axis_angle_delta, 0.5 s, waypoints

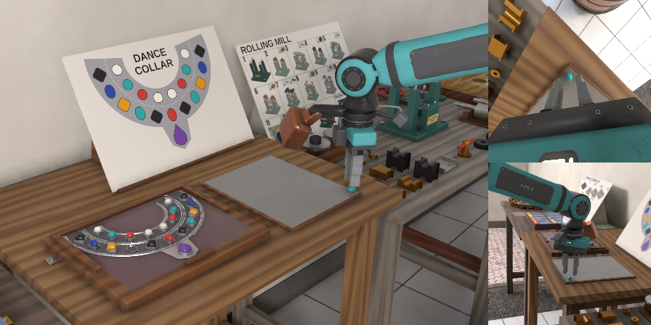R 581 -25 864, 0 0 -100, -57 82 0, 24. Camera 255 1126 1450, 40 -81 -43, -89 -45 1

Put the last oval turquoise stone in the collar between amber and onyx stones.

position: 0.0 0.0 -1.9; rotation: -0.62 0.21 -0.76 0.1
